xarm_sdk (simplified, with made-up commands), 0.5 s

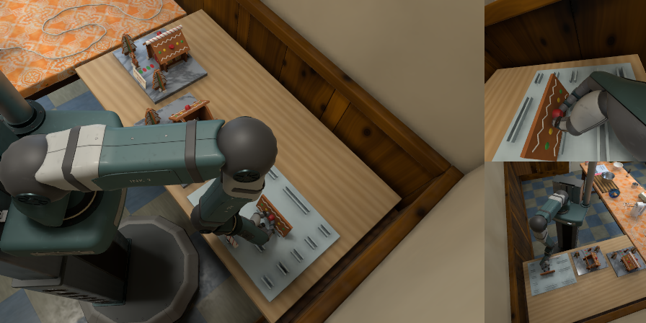R 512 27 66, 57 59 -58, 52 -80 -30, 5, tips 15 32 124, 16 59 126, 6 44 66. Base. Camera 340 -249 998, 10 45 -89, 100 -5 8
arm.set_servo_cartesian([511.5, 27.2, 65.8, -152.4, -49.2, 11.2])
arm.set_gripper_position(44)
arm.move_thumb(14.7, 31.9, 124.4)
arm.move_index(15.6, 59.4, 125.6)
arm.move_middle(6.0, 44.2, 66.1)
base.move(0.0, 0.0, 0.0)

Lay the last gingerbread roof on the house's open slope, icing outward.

arm.set_servo_cartesian([470.3, 94.4, 104.8, -161.1, -42.1, 34.3])
arm.set_gripper_position(0)
arm.move_thumb(16.4, 42.8, 121.4)
arm.move_index(17.3, 47.7, 121.8)
arm.move_middle(6.0, 45.3, 62.8)
